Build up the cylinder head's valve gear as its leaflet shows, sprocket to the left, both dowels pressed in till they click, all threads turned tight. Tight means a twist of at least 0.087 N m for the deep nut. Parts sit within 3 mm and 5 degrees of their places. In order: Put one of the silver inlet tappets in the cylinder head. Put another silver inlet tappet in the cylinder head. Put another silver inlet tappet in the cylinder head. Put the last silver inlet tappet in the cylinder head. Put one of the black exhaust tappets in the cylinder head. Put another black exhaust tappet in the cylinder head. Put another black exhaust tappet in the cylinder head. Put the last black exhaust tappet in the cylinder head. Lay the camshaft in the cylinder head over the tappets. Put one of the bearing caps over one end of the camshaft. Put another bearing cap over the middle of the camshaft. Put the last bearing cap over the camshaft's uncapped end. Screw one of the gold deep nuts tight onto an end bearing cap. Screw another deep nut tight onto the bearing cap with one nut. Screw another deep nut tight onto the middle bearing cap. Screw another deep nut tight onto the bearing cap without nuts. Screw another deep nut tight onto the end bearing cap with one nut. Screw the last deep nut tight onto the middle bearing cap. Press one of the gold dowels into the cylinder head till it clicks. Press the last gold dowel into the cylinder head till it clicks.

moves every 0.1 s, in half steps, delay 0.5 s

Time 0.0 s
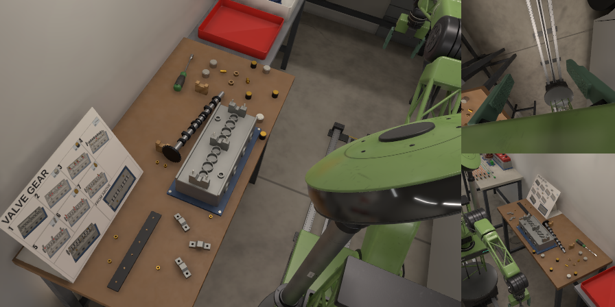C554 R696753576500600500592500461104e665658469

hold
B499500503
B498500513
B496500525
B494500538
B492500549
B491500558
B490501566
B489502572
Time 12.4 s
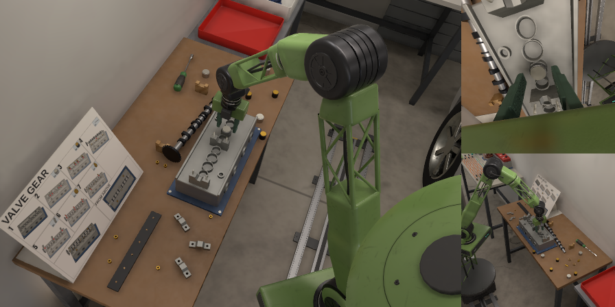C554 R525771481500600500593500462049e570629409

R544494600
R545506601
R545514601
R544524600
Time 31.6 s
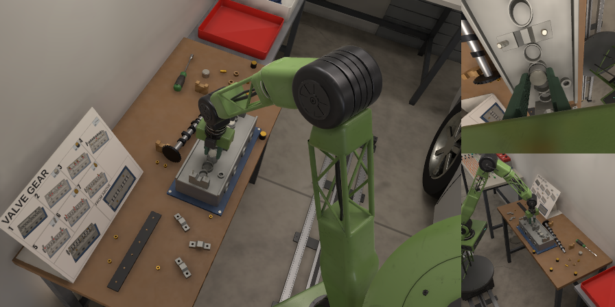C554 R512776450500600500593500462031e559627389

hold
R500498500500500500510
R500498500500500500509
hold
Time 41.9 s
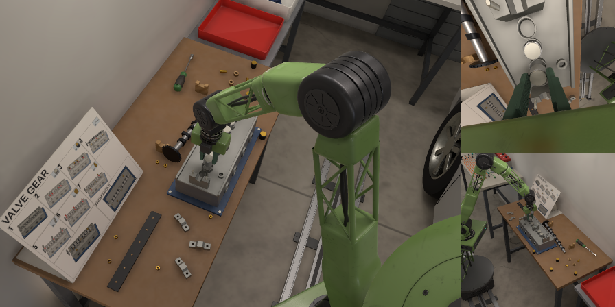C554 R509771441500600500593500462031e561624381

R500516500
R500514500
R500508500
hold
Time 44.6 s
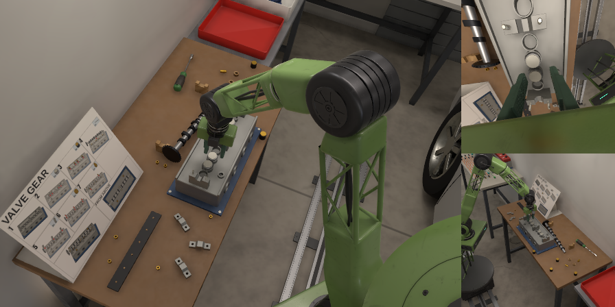C554 R516765448500600502598500480043e568622381

R571528568506446499500
R568536568504448501500
R568536566506450502500
R566542564505450504500
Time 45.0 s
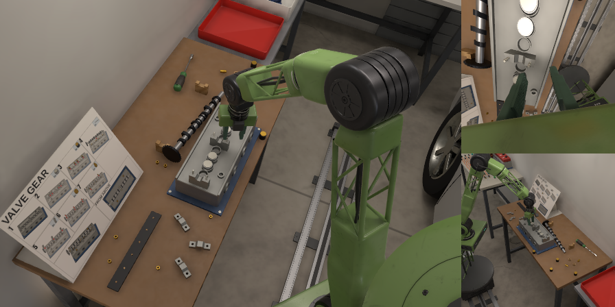C554 R532762464498600505598501520043e576622386

R565544560505452504500
R555556550503460502500
R537564534503470502500
R521562522503482500500
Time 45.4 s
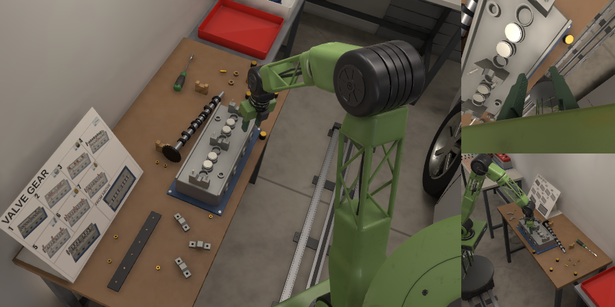C554 R547768479494600507582500557043e582626398

R511548511503492500500
R505528504
R503514502500498500500
R502504501
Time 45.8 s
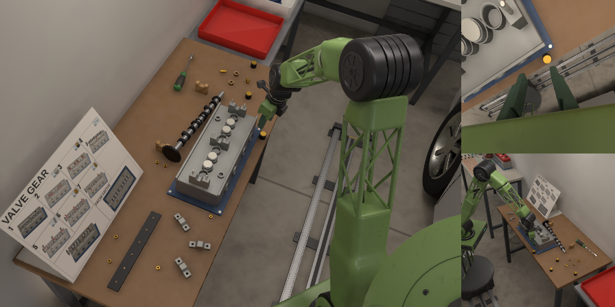C554 R560779491489599507559501581043e586632412

hold
hold
hold
hold
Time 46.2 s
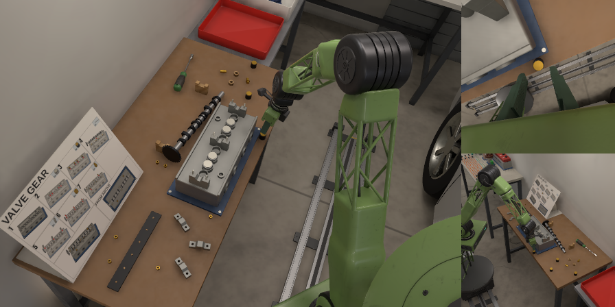C554 R562788493488599508554500584043e586636417

R497512500
R496526502
R495538504
R493542502
R493540502
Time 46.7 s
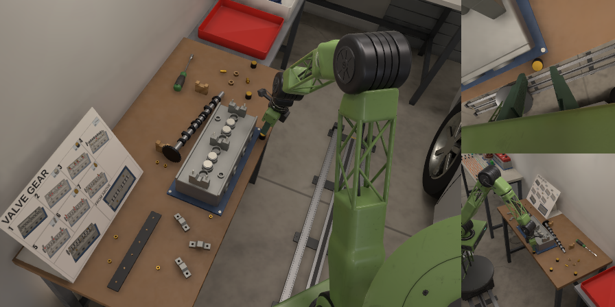C554 R562789493488599507553500584043e586636418

R496530502500500500471
R500516500
R500504500
hold
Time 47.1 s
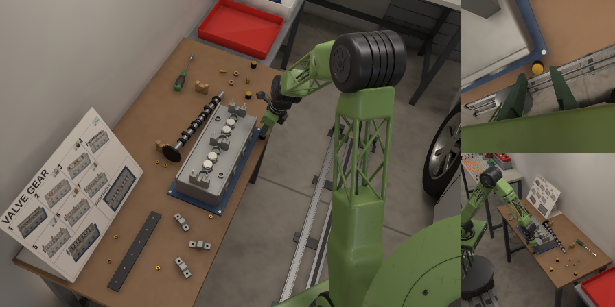C554 R561794493488599507554500584043e584639423

hold
hold
hold
hold
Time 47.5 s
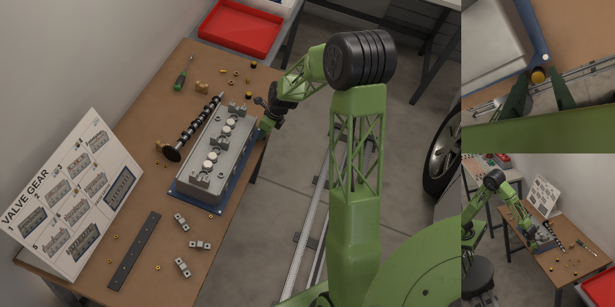C554 R561800494488599507553500584029e583642426

R500496500
R500492500
R500484500
R500478500
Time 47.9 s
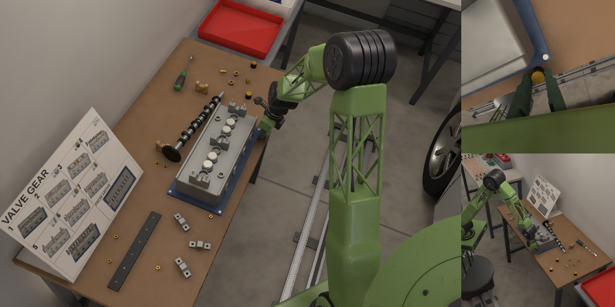C554 R561800494488599507554500584024e583642426

R498468499
R495458496500504500500
R491446493500508500500
R486436489500514500500
R477426484500520500500
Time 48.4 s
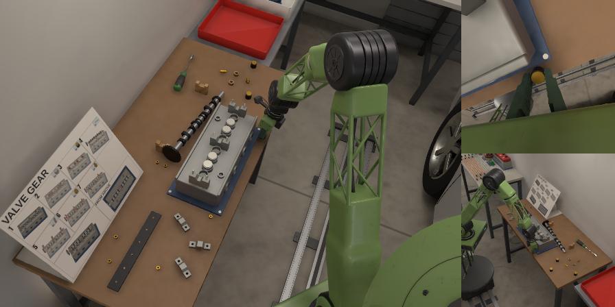C554 R560797494488599507554500584024e584640423

R467416477500528500500
R455424467500538500500
R446438458500546500500
R442454455500550500500
